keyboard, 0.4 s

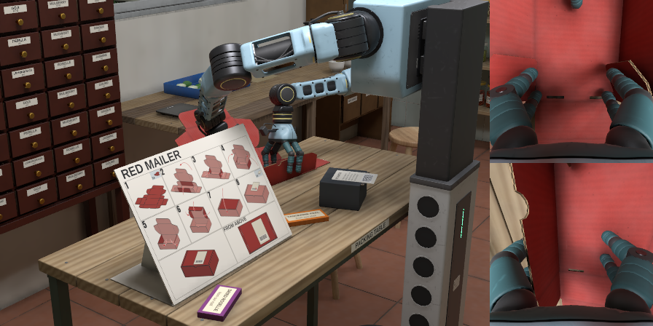R 102 709 1985, -2 96 -27, -69 18 70, 79, tips 19 -48 131, 19 48 131, -19 51 131, -19 -48 131. L -32 709 1926, 33 91 26, 71 -5 -71, 91, tips 19 54 131, 19 -53 132, -19 -53 131, -19 55 131. Base. Camera 739, 0 33 94, 100 1 0

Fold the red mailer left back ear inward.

R> x1 middle 0 -3 1 L> a32 r1 s35 i1 l1 z3 thumb 0 1 -2 index 0 -2 -1
